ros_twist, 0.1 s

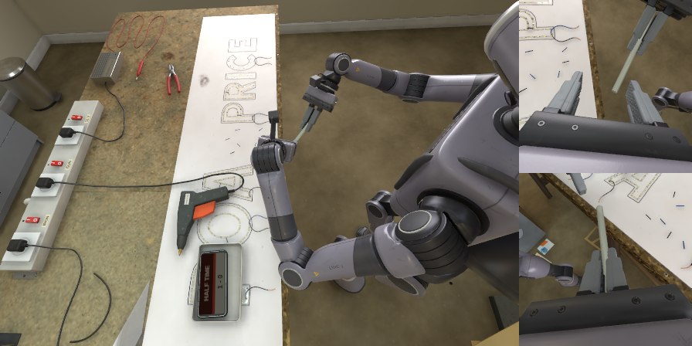R 464 77 95, -13 76 -64, 99 17 0, 10. L 462 195 133, 34 -62 -70, -88 -48 0, 66. Camera 172 523 779, 36 -29 -89, -70 -72 -5

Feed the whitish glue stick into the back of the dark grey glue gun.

right_twist: {linear: {x: -0.001, y: 0.006, z: 0.006}, angular: {x: 0.06, y: 0.11, z: -0.18}}
right_gripper: {position: 0.000}
left_twist: {linear: {x: 0.028, y: 0.065, z: 0.000}, angular: {x: -0.02, y: 0.00, z: 0.67}}
left_gripper: {position: 0.066}
